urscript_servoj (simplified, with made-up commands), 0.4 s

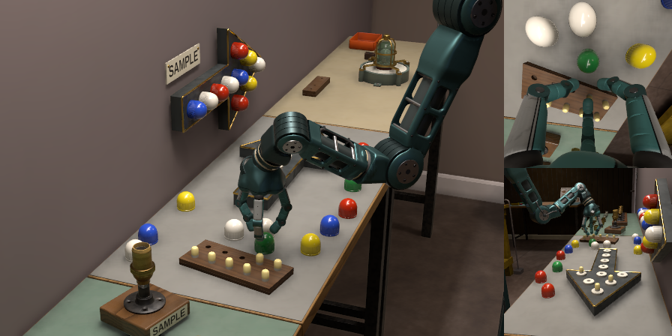R joints -42 18 103 -36 -99 -130, 429 225 70, 0 -1 -100, -93 36 0, 34, tips 0 -25 152, 22 13 153, -21 12 152. Torso joints 694. Base. Camera -32 1691 887, 29 -87 -41, -95 -31 0
servoj([-0.7269, 0.3107, 1.8064, -0.6207, -1.7210, -2.2681])
rq_move(197)
set_thumb([0.000, -0.025, 0.152])
set_index([0.022, 0.013, 0.153])
set_middle([-0.021, 0.012, 0.152])
set_torso([0.694])
set_base([0.000, 0.000, 0.0000])

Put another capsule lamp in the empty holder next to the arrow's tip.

servoj([-0.8233, 0.3655, 1.6824, -0.6299, -1.6917, -2.1852])
